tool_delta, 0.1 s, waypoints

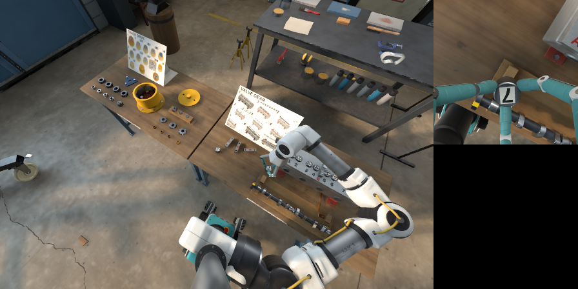R 276 844 274, 0 100 0, 83 0 -55, 28, tips 0 -18 198, 18 11 199, -18 10 199. Base. Camera 1013, 0 90 44, 100 0 0

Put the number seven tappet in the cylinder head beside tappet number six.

R545605461500500500486t500524491i466480485m534480484 B500500500
